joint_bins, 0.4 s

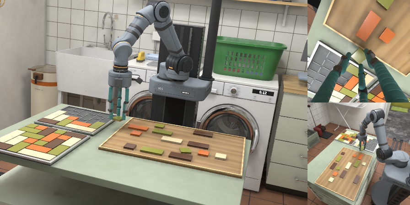R joints -26 61 27 115 -12 45 -35, 472 -121 64, -1 1 -100, 21 98 1, 48. Torso joints 704. Camera 1891 456 573, -92 -27 -27, -31 95 9

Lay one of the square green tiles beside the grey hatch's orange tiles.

173 111 150 87 123 149 68 76 128
